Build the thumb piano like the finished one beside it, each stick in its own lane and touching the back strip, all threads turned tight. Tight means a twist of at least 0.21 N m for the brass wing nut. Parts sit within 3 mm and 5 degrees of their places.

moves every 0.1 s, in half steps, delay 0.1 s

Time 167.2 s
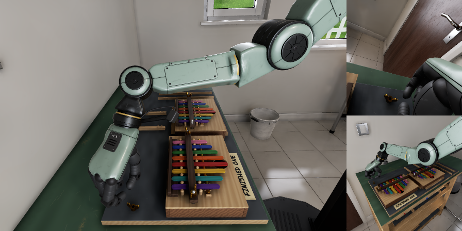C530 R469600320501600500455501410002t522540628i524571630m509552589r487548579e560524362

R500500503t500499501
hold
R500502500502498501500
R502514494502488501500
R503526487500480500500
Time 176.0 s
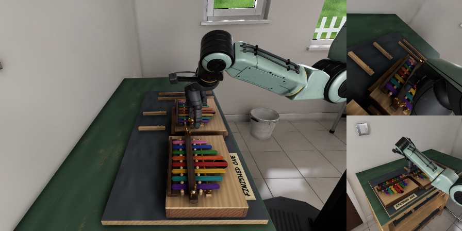C530 R514584384501600500486500599057t521503649i520606650m508553590r487548580e604550368

R498502493t499495500
R490510471499500502500
R487516456t499501500
R498516465
R511514483
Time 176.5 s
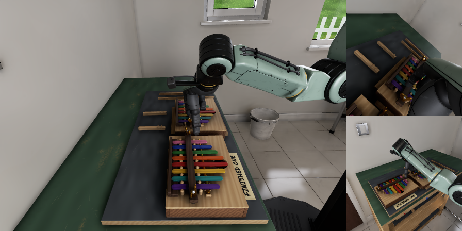C530 R512586378500600500486500599067t520497649i520615650m508553590r487548580e602549366

R517508498
R519502502
R521498499
R523500493
R521500486
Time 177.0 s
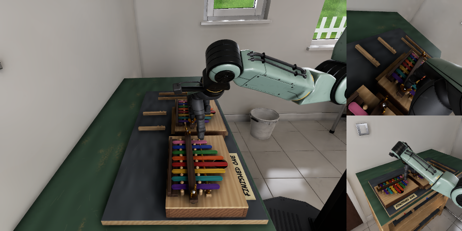C530 R517587376500600500486500599067t519498649i520615650m508553590r487548580e608550367

R513500480
R507500475i499498500
R498500473i499496501
R490500474i499495501
R482500478i500493501
